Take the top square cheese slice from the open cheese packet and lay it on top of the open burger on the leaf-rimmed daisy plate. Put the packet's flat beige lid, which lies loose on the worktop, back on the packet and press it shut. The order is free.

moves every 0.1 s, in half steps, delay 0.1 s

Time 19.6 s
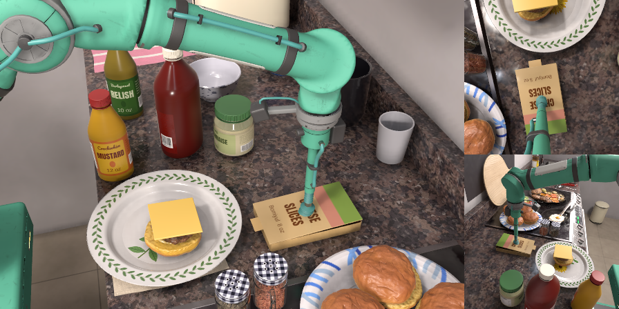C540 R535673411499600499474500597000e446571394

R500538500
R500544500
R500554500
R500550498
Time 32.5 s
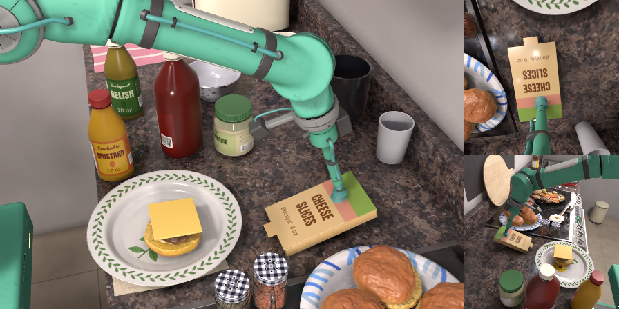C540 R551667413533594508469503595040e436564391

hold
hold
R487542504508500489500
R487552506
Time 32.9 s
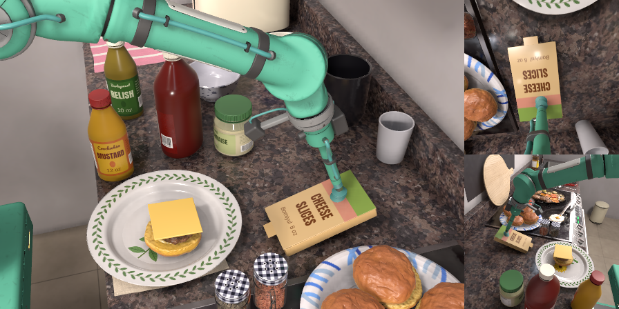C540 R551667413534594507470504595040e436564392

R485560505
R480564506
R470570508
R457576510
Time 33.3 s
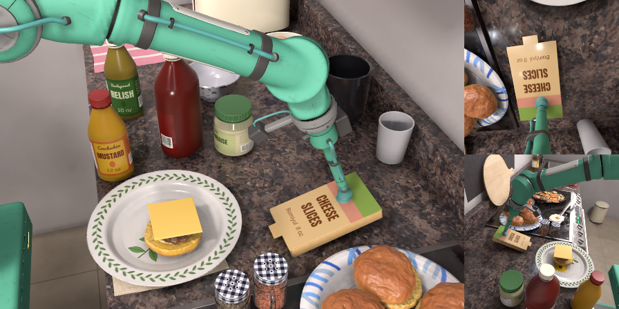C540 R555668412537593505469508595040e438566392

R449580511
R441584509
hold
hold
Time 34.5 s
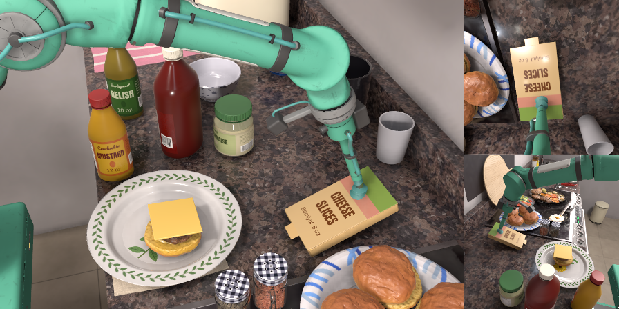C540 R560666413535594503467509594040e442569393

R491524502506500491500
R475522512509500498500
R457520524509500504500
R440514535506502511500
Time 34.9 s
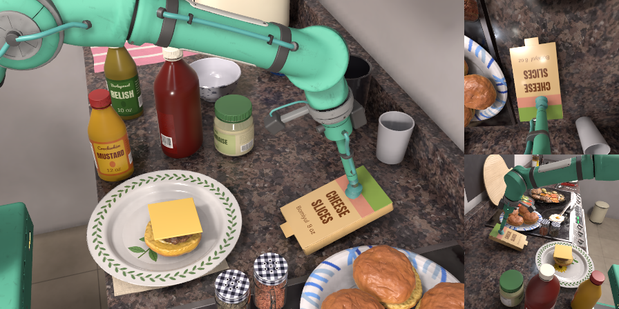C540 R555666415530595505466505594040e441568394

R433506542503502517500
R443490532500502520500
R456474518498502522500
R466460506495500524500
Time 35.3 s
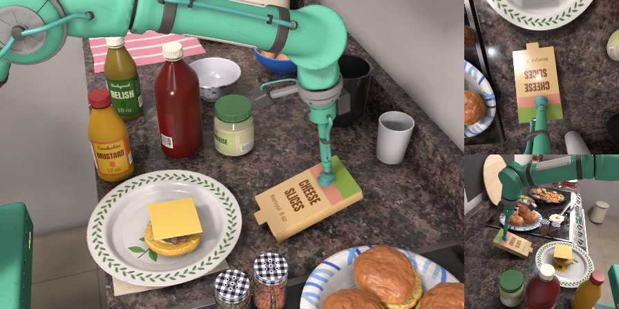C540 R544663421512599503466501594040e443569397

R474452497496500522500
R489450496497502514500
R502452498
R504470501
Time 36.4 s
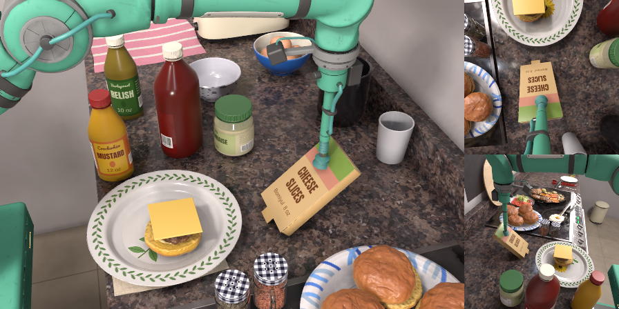C540 R542653421500600501466499594040e447572398

hold
hold
R517520505
R535542511
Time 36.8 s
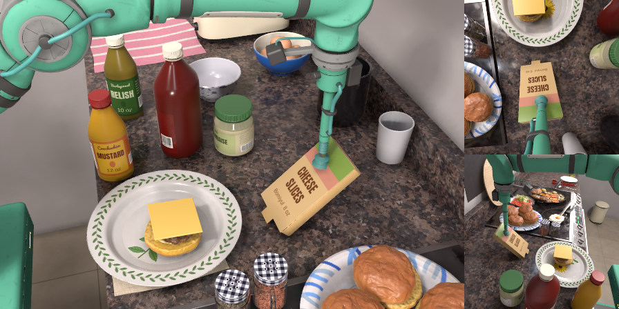C540 R544656422500600501467499594040e449574399

R540560514
R534562513498496500500
R522560514500484500500
R511552516500472498500
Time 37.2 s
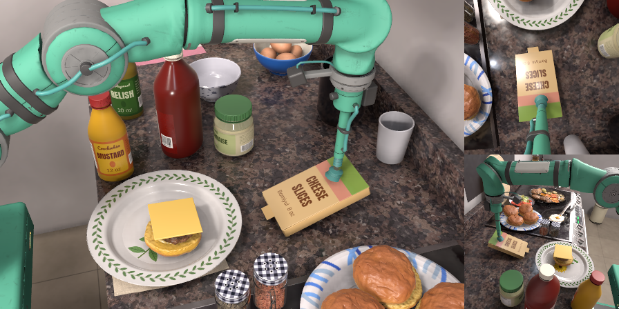C540 R550667425499600500462500592040e458585402

R499540516501466496500
R491528517503464496500
R485516513503462494500
R484508511503462494500
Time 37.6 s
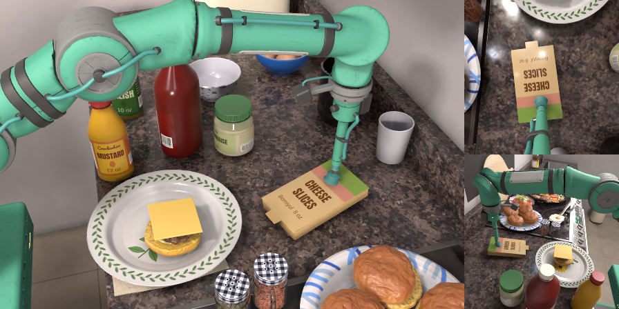C540 R549673429498600499440500580040e458586404

R480504508505462495500
R480504508505462495500
R478502508510462492500
R476502508514462491500
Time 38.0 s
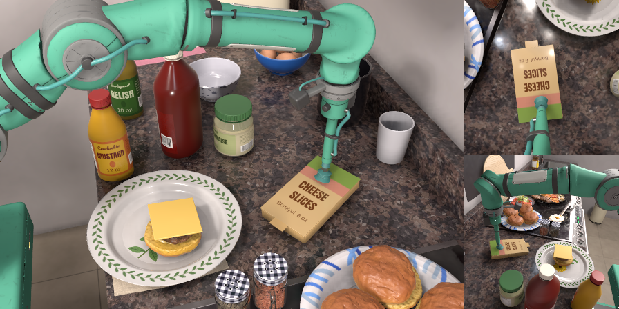C540 R544673431500600499421500561040e454581404

R475500505516462489500
R476502506516462489500
R477502504518462491500
R475504503520462494500
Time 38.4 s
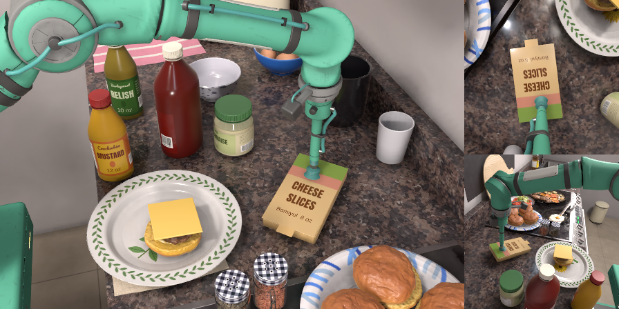C540 R539672433504600507408501538040e447573401

R475504501522462494500
R475504501522460494500
R476506499521460496500
R475508501523460498500
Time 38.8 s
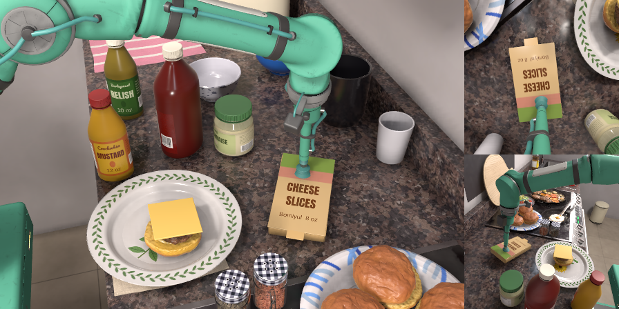C540 R534671433503599516401501512040e442569398

R478508500525460499500
R480510498524462501500
R482512497526460503500
R485512495526460505500
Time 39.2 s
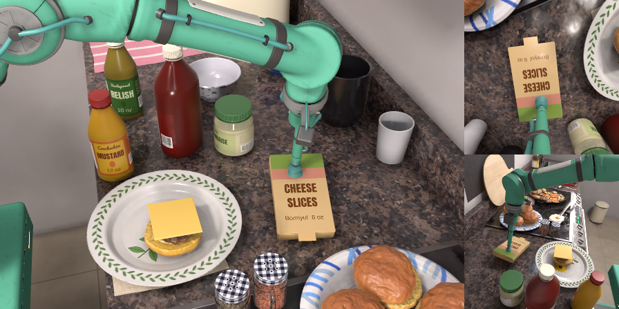C540 R531669432498597525401501486040e442568395

R487514495527460507500
R485516495527458507500
R485518495529458510500
R485520495528462514500
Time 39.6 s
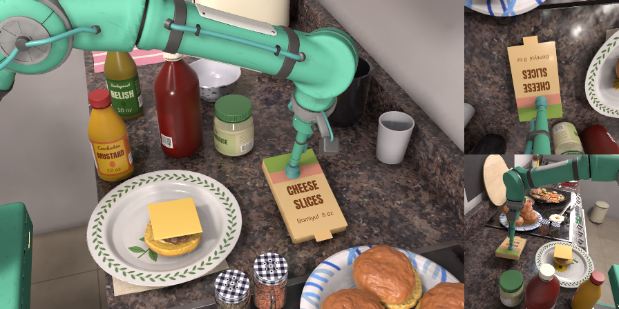C540 R529668431489595530408502461040e446571393

R490522498524474513500
R491526502
hold
hold
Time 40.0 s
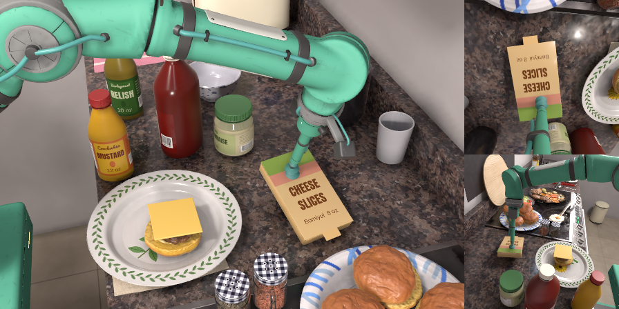C540 R528667430486594531412502453040e447572392

R491536506
R488544508
R488550508
R488554508
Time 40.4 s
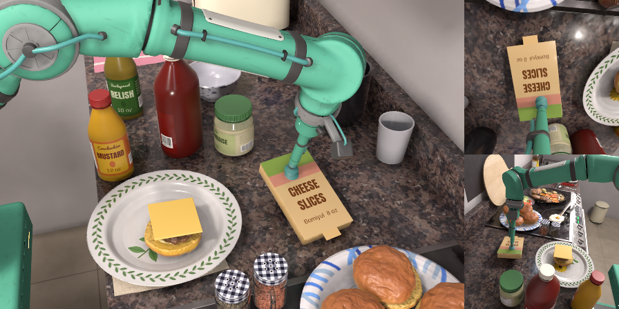C540 R528669430488595530412503453040e447571393

R488554508
R488554508
R488552508525490519500
hold
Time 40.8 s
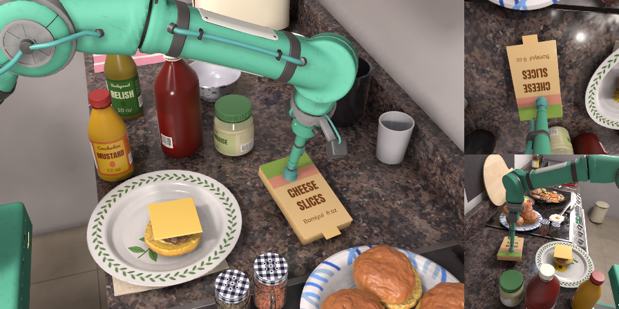C540 R528670431490595528412505453040e446571393

hold
hold
R485550505530492524500
R482552507533492527500
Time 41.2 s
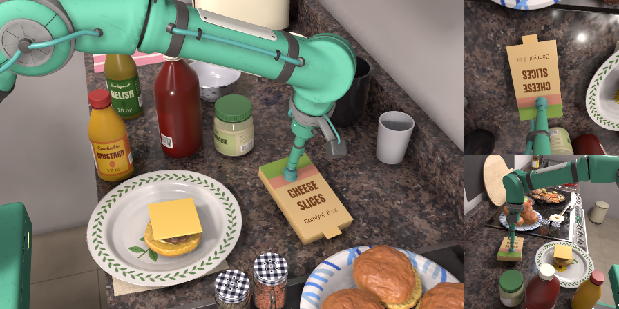C540 R528671431490595529412506453040e445571393

R480556508535492529500
R478560510535492529500
R478564510535492531500
R477564512536494534500
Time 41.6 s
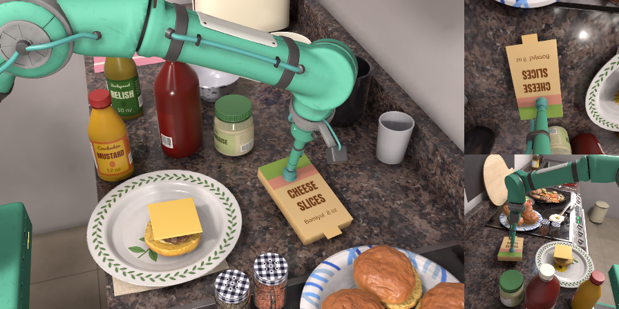C540 R528671431490594532413507451040e446571392

hold
hold
R477566512534496535500
R477568512538496536500
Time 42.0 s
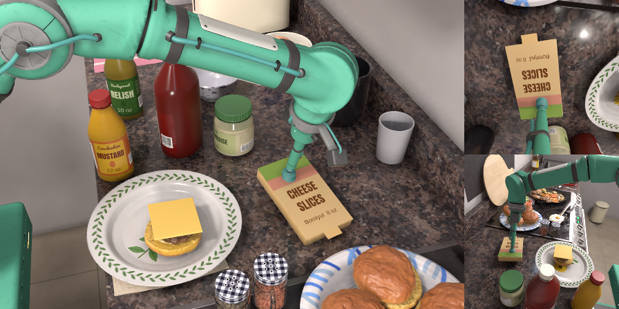C540 R528671431489594533413507451040e446571392

R475572512540496536500
R475574513540496536500
hold
hold
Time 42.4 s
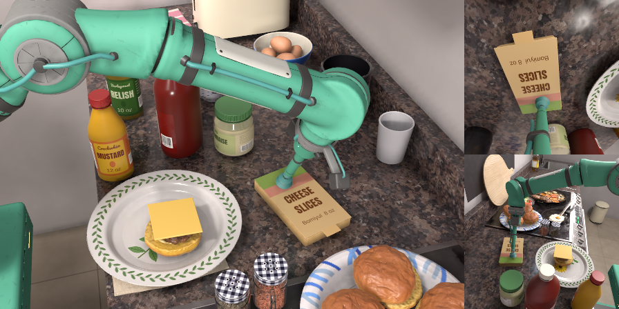C540 R526675433480587545413504452040e451576389

hold
R490544500
R490542500504498509500
R492530498491498502500
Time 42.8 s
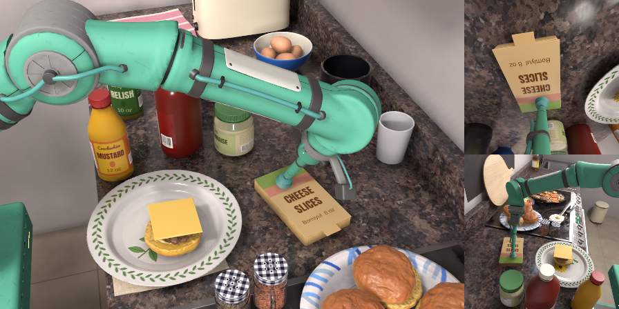C540 R526675433477585547413504451040e453578389

R497512495481498494500
R499490494476498489500
R504470491472500486500
R511456484470500486500
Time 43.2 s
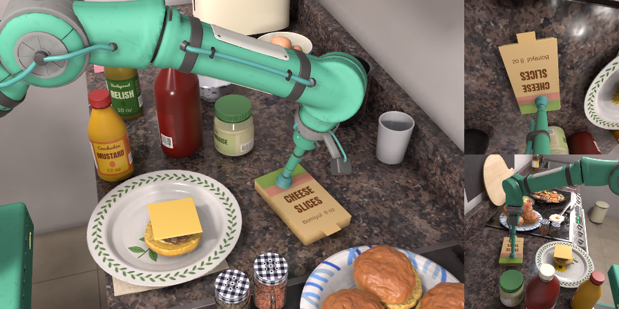C540 R526672432485595529413502450040e447572394

R519454473470500484500
R528464459470500484500
R535476448472500484500
R533494447478500490500
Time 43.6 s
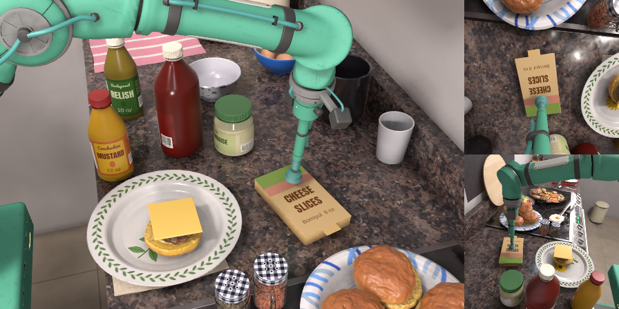C540 R533665423497600507414501450040e443569396

R525502454485500493500
R516504472493500495500
R504498489
R498498498
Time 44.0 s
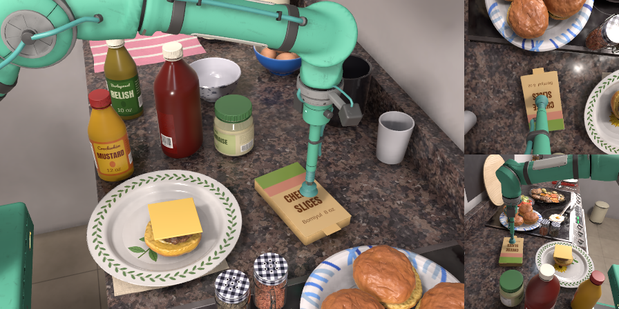C540 R536665417500600501414501450040e444569396

hold
hold
hold
R498514500
R498528500500500500460
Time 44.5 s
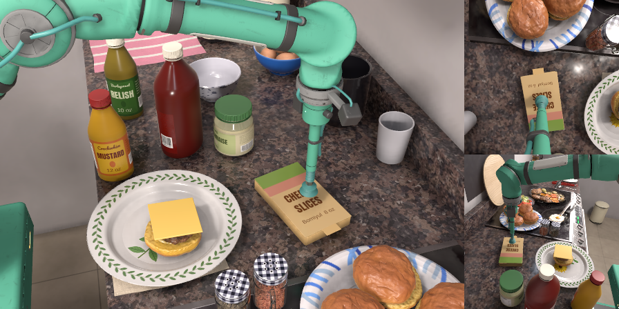C540 R536667417500600500414500450040e444570396

R498530500
R498524500
R498518500
R498512500
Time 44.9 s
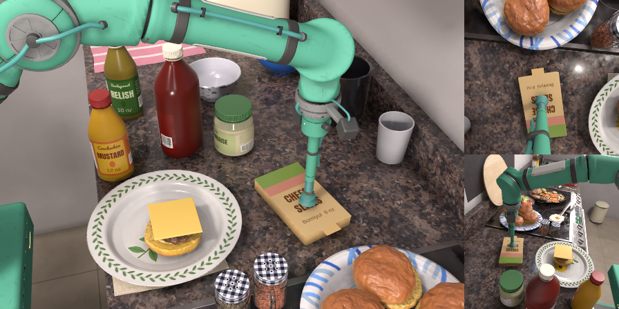C540 R536672417500600500414500450000e445571396

hold
hold
R500494498500508500500
R500488498500518500500
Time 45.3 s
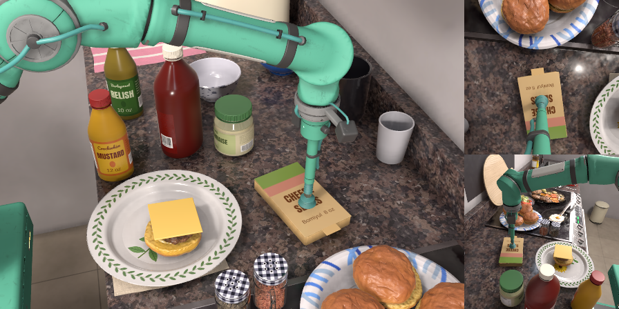C540 R536673417500600500412500452000e445571396

R500482498500526500500
R500484500500536500500
R500490500500554500500
R500494500500568500500
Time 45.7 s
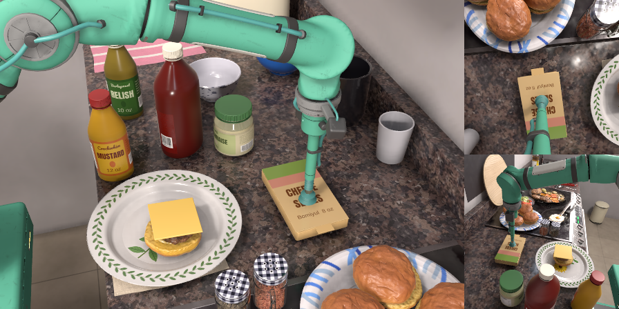C540 R536670417500600500402500479000e445571396

R500496500500576500500
R500498500500580500500
R500500498500580500500
R500498498500580500500
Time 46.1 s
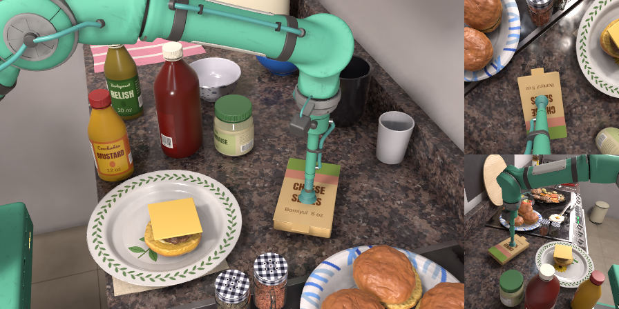C540 R536670417501600500407501538000e445571396

R498498498502576500500
R495498495502560500500
R492500488500544502500
R489498484500538502500
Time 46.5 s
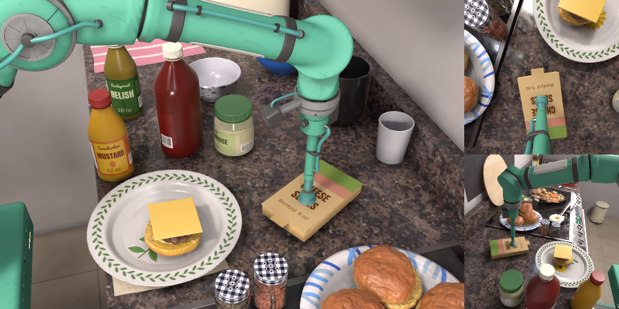C540 R535670416500600500434500576000e444570396

R487498481500536500500
R488496479500536500500
R487498481500536500500
R489500484500536500500
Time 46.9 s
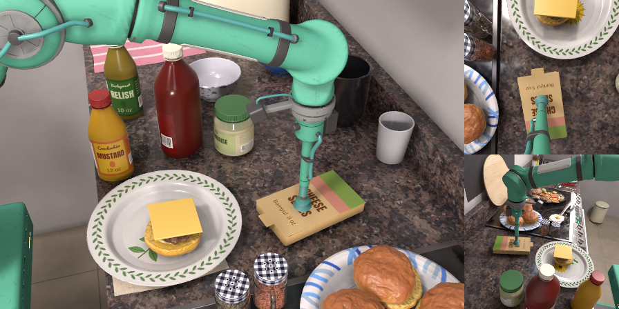C540 R533670412501600500458500591000e441568394

R491504486500532502500
R495508493500518502500
R498512498500506500500
R500512500
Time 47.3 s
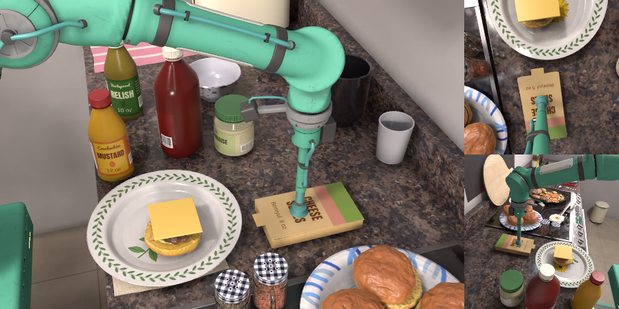C540 R531672410500600500473500596000e441568393

R500508498
hold
hold
R500502500500500500530
hold
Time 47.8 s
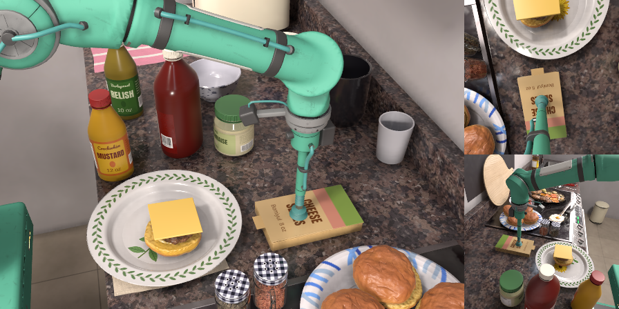C540 R532673410500600500473500596000e441568393

hold
hold
hold
hold
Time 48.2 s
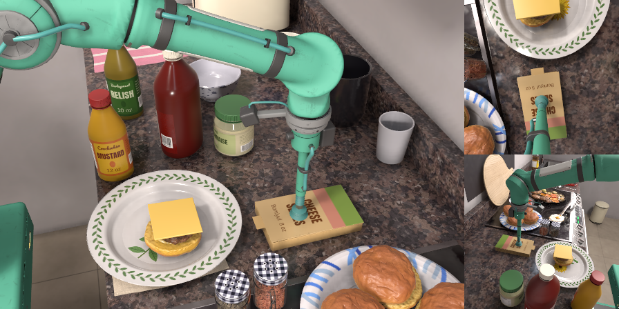C540 R532673410500600500473500596040e441568393

hold
R498496498
R498494498
R498490500
R498482500
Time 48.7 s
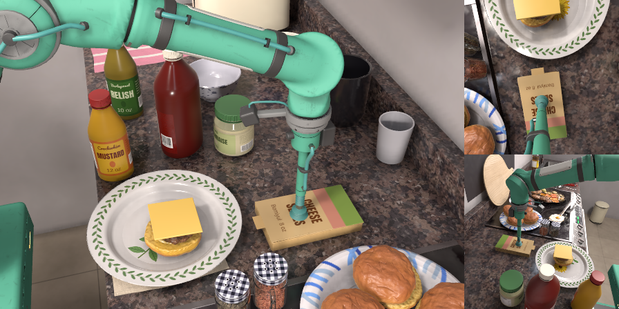C540 R532673410500600500473500596040e441568393

R498466500
R496450497
R487432495
R474422495
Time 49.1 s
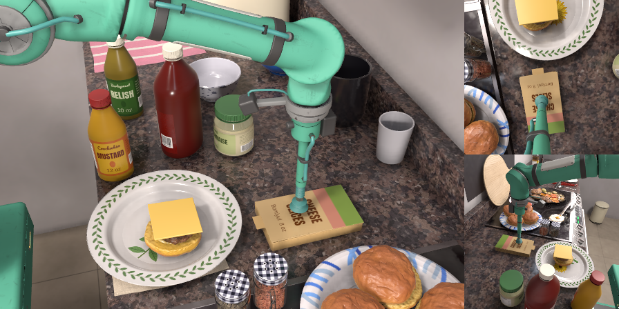C540 R531664410500600500473500596040e438565392

R461426492
R451440490
R453454489
R465468491
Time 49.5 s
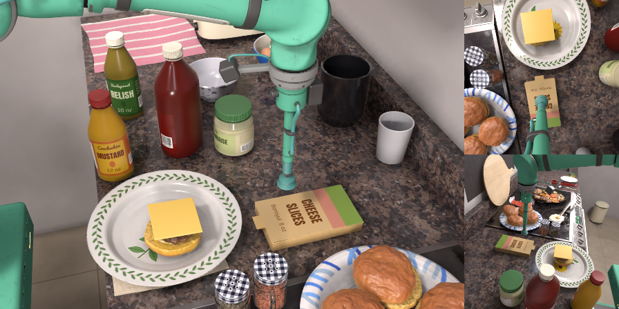C540 R522650408501600500473500596040e427557390

R483484495
hold
hold
hold
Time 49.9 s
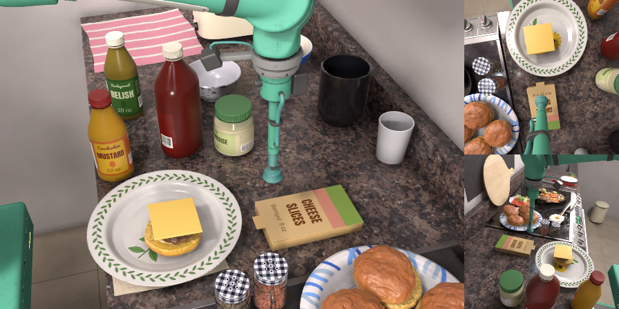C540 R519647407500600500473500596040e425556390

hold
hold
hold
hold
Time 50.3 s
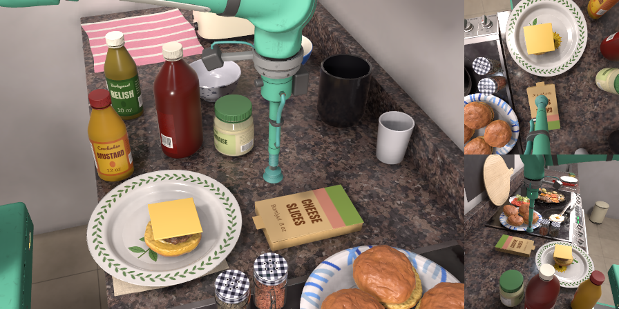C540 R519647407500600500473500596040e425556390

hold
hold
hold
hold
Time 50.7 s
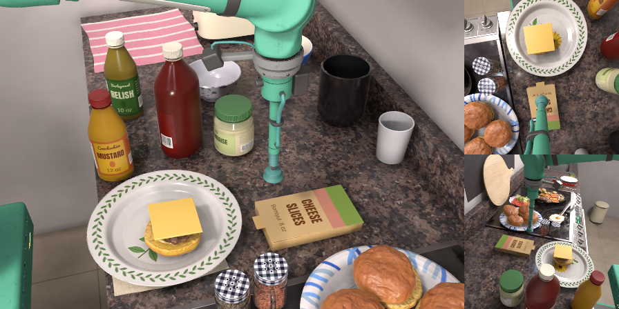C540 R519647407500600500473500596040e425556390

done
